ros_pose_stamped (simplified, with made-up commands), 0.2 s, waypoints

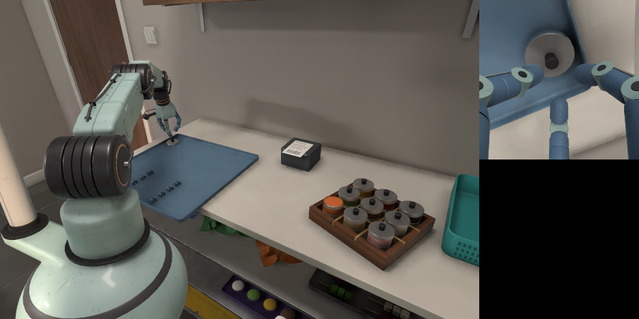R 650 383 70, 20 11 -97, 84 48 23, 32, tips 0 -24 146, 21 12 147, -21 12 147. Base. Camera -316 -475 605, 77 41 -49, 44 -90 -6
pose: {position: {x: 0.6505, y: 0.3829, z: 0.0697}, orientation: {x: 0.498, y: 0.859, z: 0.100, w: 0.059}}
gripper: {position: 0.0320}
thumb: {thumb_x: 0.0000, thumb_y: -0.0239, thumb_z: 0.1464}
index: {index_x: 0.0206, index_y: 0.0121, index_z: 0.1466}
middle: {middle_x: -0.0210, middle_y: 0.0121, middle_z: 0.1468}
base: {forward: 0.0000, left: 0.0000, turn_left: 0.000}

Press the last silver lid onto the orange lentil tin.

pose: {position: {x: 0.6508, y: 0.3826, z: 0.0418}, orientation: {x: 0.494, y: 0.861, z: 0.104, w: 0.060}}
gripper: {position: 0.0222}
thumb: {thumb_x: 0.0000, thumb_y: -0.0198, thumb_z: 0.1459}
index: {index_x: 0.0161, index_y: 0.0091, index_z: 0.1456}
middle: {middle_x: -0.0159, middle_y: 0.0091, middle_z: 0.1458}
